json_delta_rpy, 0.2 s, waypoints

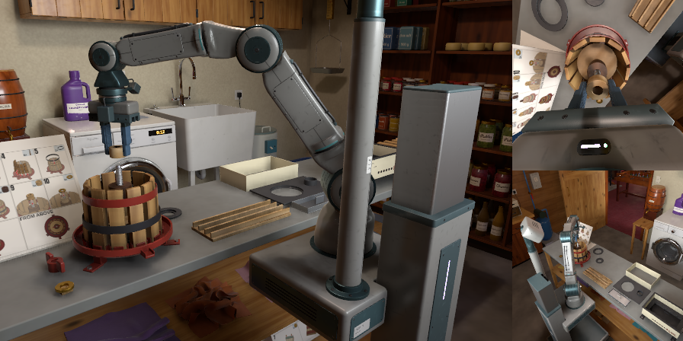R 448 412 1022, 0 -1 -100, -81 -59 0, 39. Base. Camera -539 772 1265, 74 -61 -28, -63 -78 1

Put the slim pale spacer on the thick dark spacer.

{"arm": {"position": {"x": -1.6, "y": 1.7, "z": -7.2}, "rotation": {"roll": 0.5, "pitch": 0.2, "yaw": 0.0}, "grip": 0.27}}
